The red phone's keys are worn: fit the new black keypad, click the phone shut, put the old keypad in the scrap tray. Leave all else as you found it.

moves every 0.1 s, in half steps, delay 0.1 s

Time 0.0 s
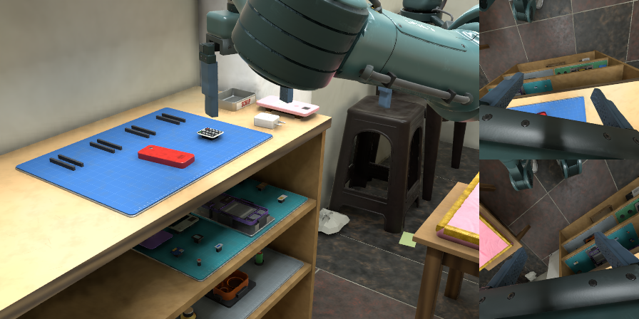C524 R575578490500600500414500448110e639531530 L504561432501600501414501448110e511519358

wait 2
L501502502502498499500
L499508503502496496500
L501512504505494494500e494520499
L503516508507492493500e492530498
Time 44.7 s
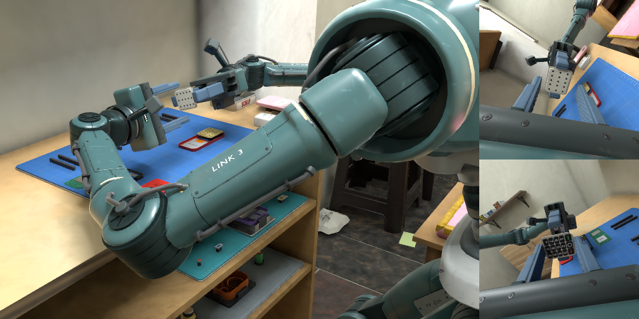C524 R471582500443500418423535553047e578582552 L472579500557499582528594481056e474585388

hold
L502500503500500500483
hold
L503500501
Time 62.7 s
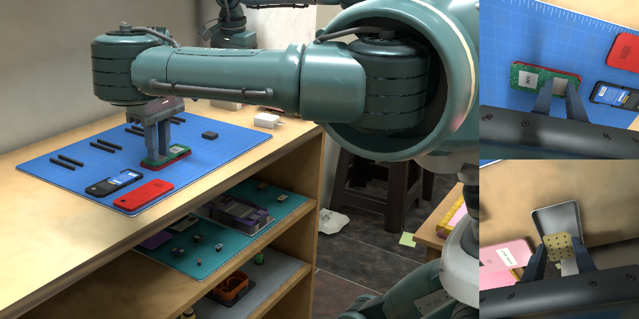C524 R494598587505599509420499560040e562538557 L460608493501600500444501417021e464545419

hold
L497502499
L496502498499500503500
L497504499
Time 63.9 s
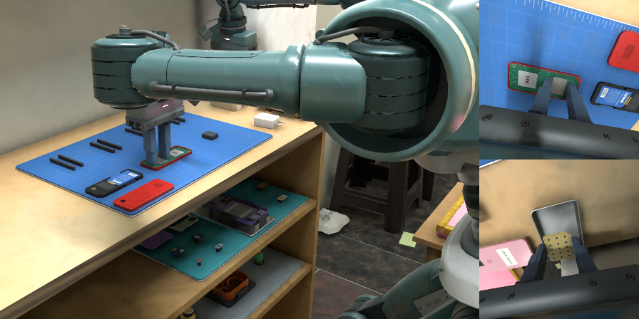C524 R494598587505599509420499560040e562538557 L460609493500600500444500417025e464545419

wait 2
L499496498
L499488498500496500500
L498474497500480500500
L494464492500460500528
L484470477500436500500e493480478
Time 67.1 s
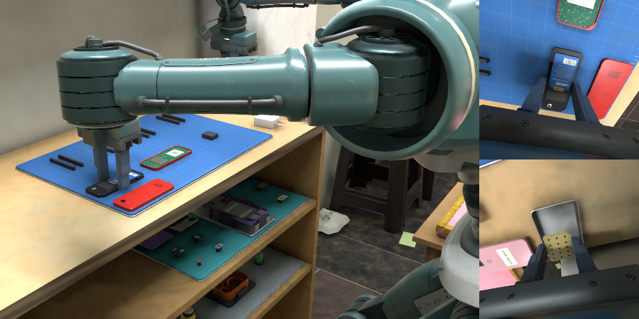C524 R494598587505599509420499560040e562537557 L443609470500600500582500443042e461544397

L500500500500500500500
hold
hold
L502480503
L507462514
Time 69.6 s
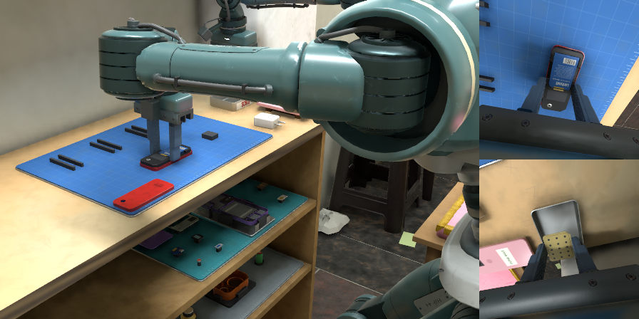C524 R494598587505599509420499560040e562538557 L462608497499600500582501443044e465544423

hold
L500500500
L500498500
L500490500
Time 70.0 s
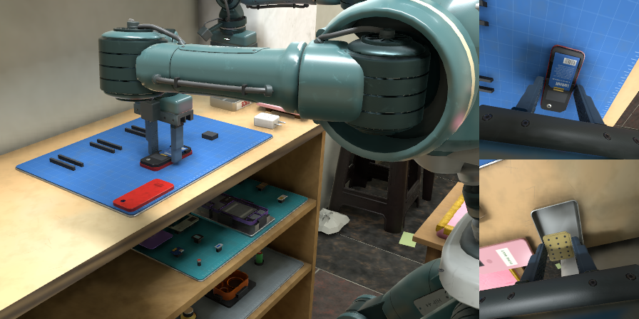C524 R494598587505599509420499560040e562538557 L462608497499600500582501443050e465544423

L500482500
L499486498
L497494495500500500472
L492500491
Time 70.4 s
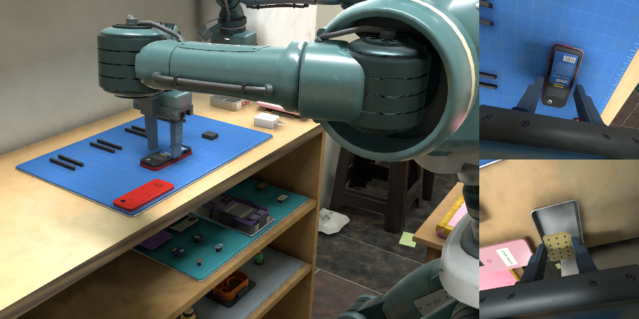C524 R494598587505599509420499560040e562538557 L462606497499600500582501443042e465543422

L490500490
L494500492
hold
hold
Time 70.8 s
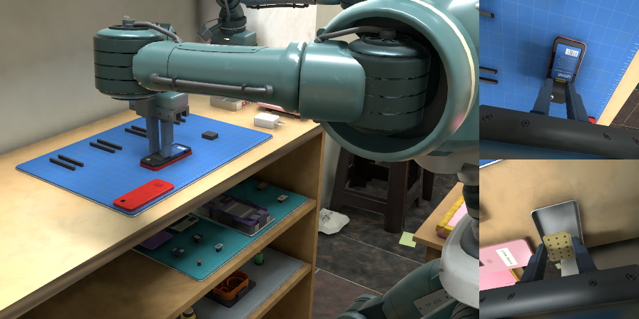C524 R494598587505599509420499560040e562538557 L461606495499600500582501443022e465543420

hold
L500506500
L500510500
L500514500
L500516500
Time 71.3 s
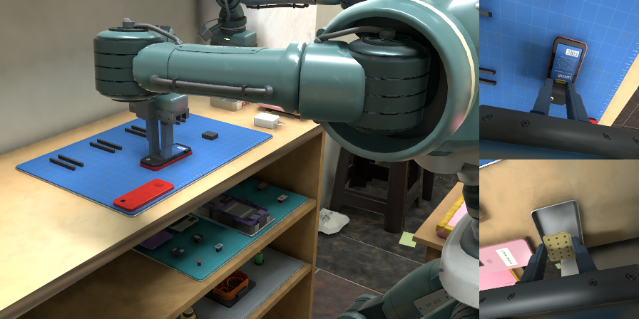C524 R494598587505599509420499560040e562538557 L461607495499600500582501443022e465544420

L500524500
L502532499
L502538499
L500542500
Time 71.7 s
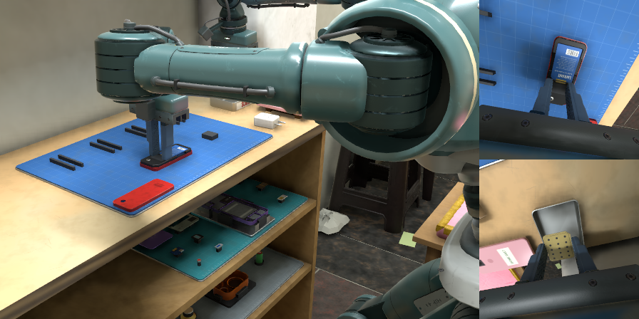C524 R494598587505599509420499560040e562538557 L461607495499600501582501443023e465544420

L500544500
L500542500
L500532500
L500520500
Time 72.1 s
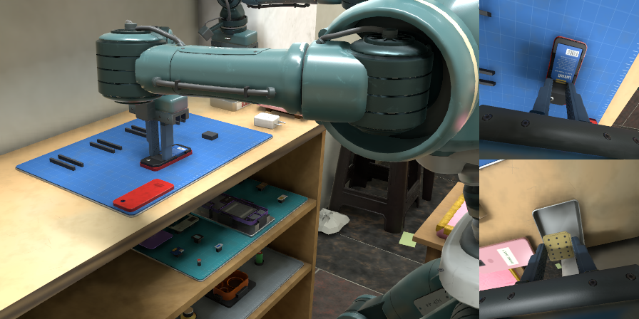C524 R494598587505599509420499560040e562538557 L461607495500600500582500443023e465544421

L500512500
L500506500
L500504500
hold
hold
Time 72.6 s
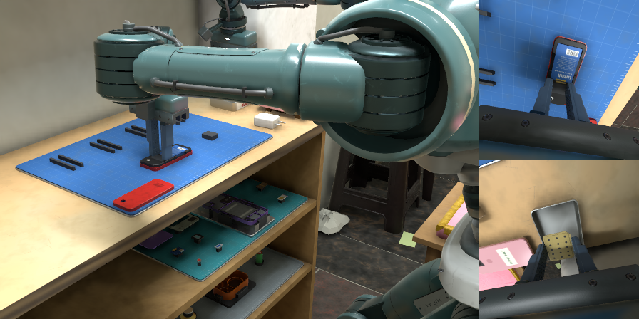C524 R494598587505599509420499560040e562538557 L461607495499600500582501443022e465544420

L500498500e499490503
L499490498
L498476487
L499466470500500500536
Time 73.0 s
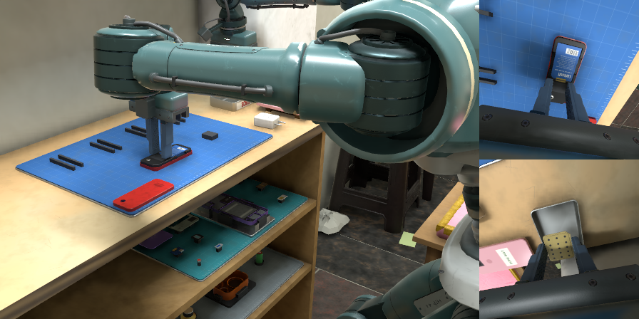C524 R494598587506599509420499560040e562538557 L460605494499600500582501443022e464542419

L496476445
L495490421499498498500
L494498410
L494500410501500497500
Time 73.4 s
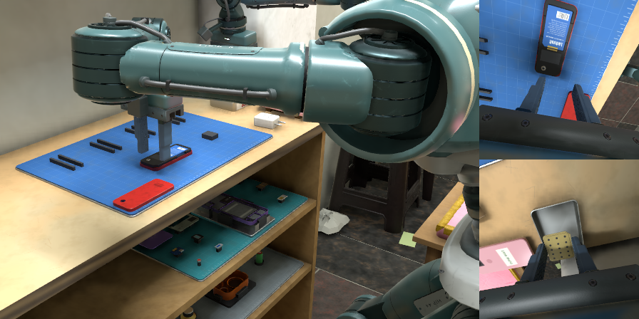C524 R494598587505599509420499560040e562538557 L459601478499600500582500443053e461540403

L494502417e500492418
L494504424e504494427
L495506443
L498510465499500498500
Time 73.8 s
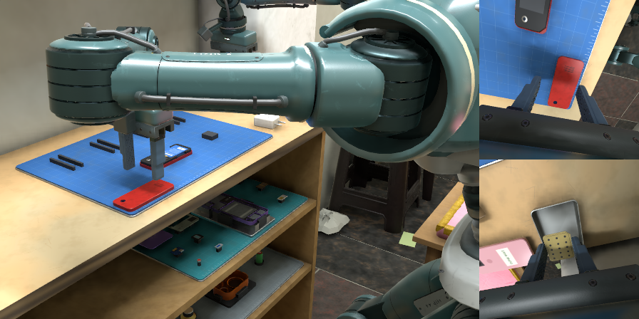C524 R494598587505599509420499560040e562538557 L457602462500600501582500443058e461540387

L500508483
hold
hold
hold
L501518497
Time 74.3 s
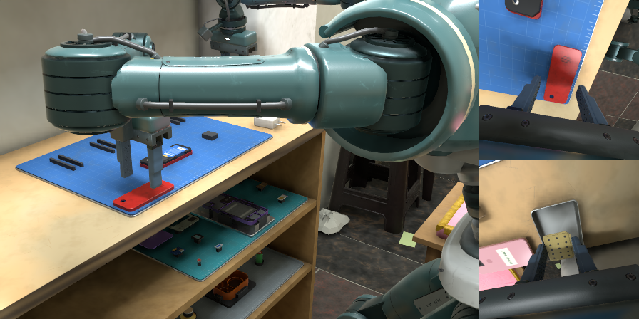C524 R494598587505599509420499560040e562538557 L457603460501600500582499443058e461540385

L501534494
L501532494
L499520498
L500510500
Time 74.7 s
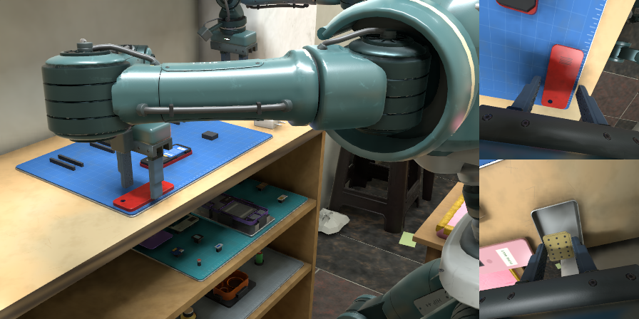C524 R494598587505599509420499560040e562538557 L458609459501600500582499443058e461543385

L500504500500502500460
L501502502500502500460
L501500502500500500460
L501500502500498500460
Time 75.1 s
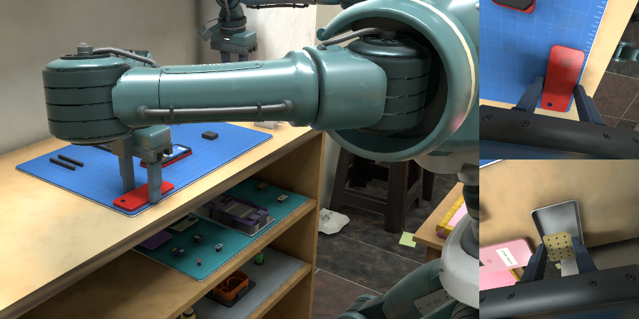C524 R494598587505599509420499560040e562538557 L458610459501600500582499443047e461543385

L500500500500500500490
L500500500501500502490
L500500500501500502490
hold
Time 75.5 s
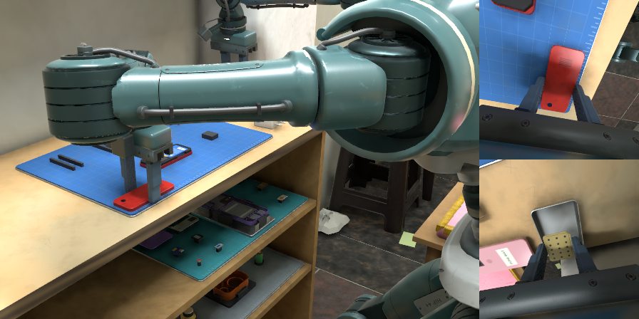C524 R494598587505599509420499560040e562538557 L458610459500600500582500443046e461543385

hold
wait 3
L501482502
L500464507
L503458532
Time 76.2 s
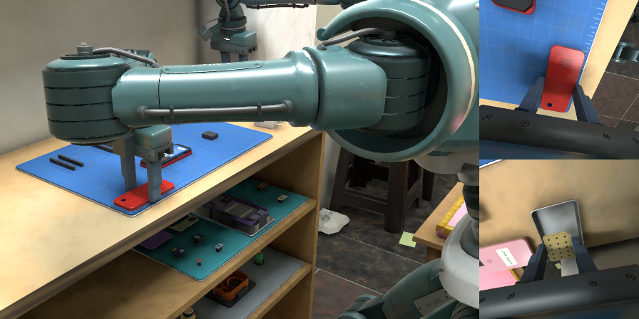C524 R494598587506599509420499560040e562538557 L458607460500600501582500443046e461542385

Re500498500 L506466559e495482559
L505480581e495488581
L506496590500502500500e499498588
L505502593e505500593
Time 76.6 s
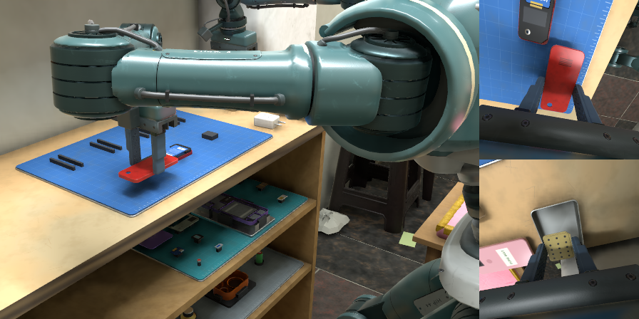C524 R494598587506599509420499560040e562537557 L459601474501600500582500442046e461539401

L507502592
L506504580501502502500
L505512564
L502518538
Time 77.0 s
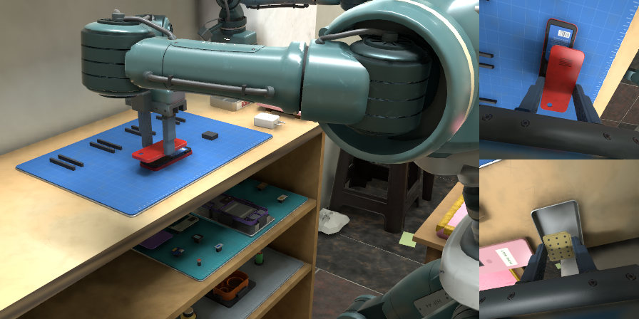C524 R494598587505599509420499560040e562538557 L461602492500600500581500441046e464541419

L501520516
L499516503
L500510500
hold
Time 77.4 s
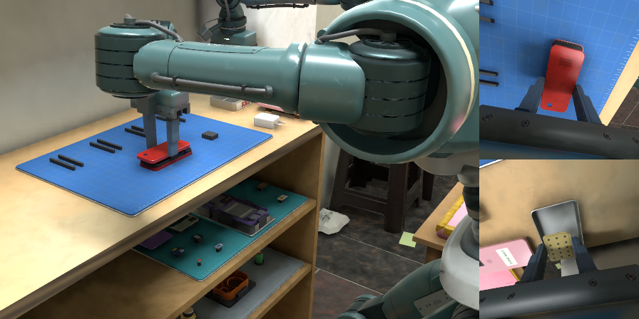C524 R494598587505599509420499560040e562538557 L461605496500600500581500441046e465543421

hold
hold
L503502505
L506504508
L506508505
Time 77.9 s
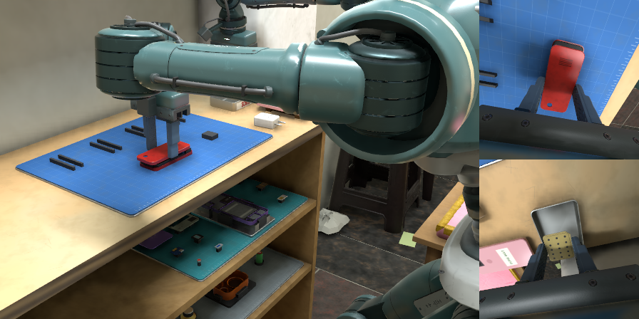C524 R494598587505599509420499560040e562538557 L462606497500600500581500441046e465543422

L502512503
L500514500
L500516500
L500520500
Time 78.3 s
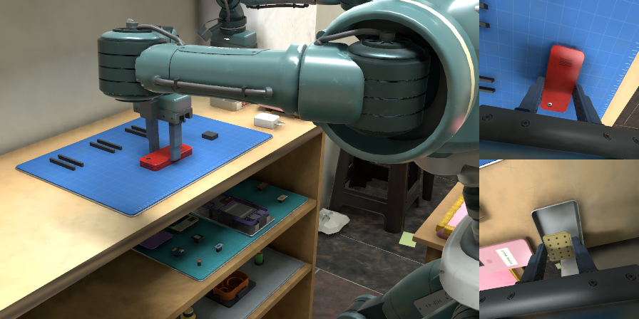C524 R494598587505599509420499560040e562538557 L462608497500600501581500441046e465544422

R498502501 L501526497
L501530497
L502532499
hold
